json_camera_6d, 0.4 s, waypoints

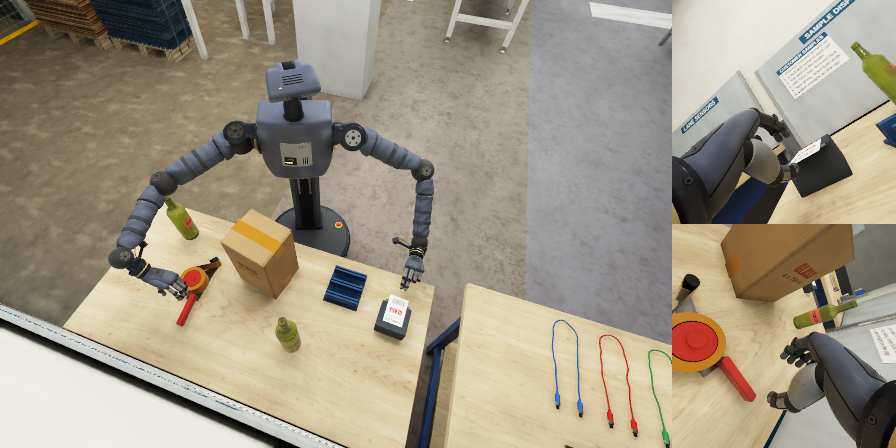R -605 255 1188, 1 80 60, 100 -5 5, 56, tips 15 11 125, 21 82 126, 4 82 126, -12 83 121, -28 84 109. L 274 250 1289, -32 95 -4, 16 10 98, 43, tips 15 -18 124, 23 -76 126, 6 -76 125, -10 -40 66, -22 -39 60. Base. Camera 1320, 1 -55 -84
{"right": {"position": [-0.605, 0.255, 1.188], "rotation": [-0.066, -0.595, 0.801, 0.998, -0.048, 0.047], "gripper": 0.056, "thumb": [0.015, 0.011, 0.125], "index": [0.021, 0.082, 0.126], "middle": [0.004, 0.082, 0.126], "ring": [-0.012, 0.083, 0.121], "little": [-0.028, 0.084, 0.109]}, "left": {"position": [0.274, 0.250, 1.289], "rotation": [-0.934, -0.306, 0.184, 0.162, 0.096, 0.982], "gripper": 0.043, "thumb": [0.015, -0.018, 0.124], "index": [0.023, -0.076, 0.126], "middle": [0.006, -0.076, 0.125], "ring": [-0.010, -0.040, 0.066], "little": [-0.022, -0.039, 0.060]}, "base": [0.000, 0.000, 0.000]}

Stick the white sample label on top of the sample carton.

{"right": {"position": [-0.605, 0.255, 1.188], "rotation": [-0.066, -0.595, 0.801, 0.998, -0.048, 0.047], "gripper": 0.055, "thumb": [0.016, 0.011, 0.125], "index": [0.021, 0.083, 0.126], "middle": [0.004, 0.082, 0.126], "ring": [-0.012, 0.083, 0.121], "little": [-0.028, 0.085, 0.109]}, "left": {"position": [0.262, 0.289, 1.296], "rotation": [-0.934, -0.305, 0.189, 0.143, 0.165, 0.976], "gripper": 0.030, "thumb": [0.015, -0.025, 0.124], "index": [0.023, -0.067, 0.126], "middle": [0.006, -0.069, 0.125], "ring": [-0.010, -0.041, 0.066], "little": [-0.021, -0.039, 0.060]}, "base": [0.000, 0.000, 0.000]}
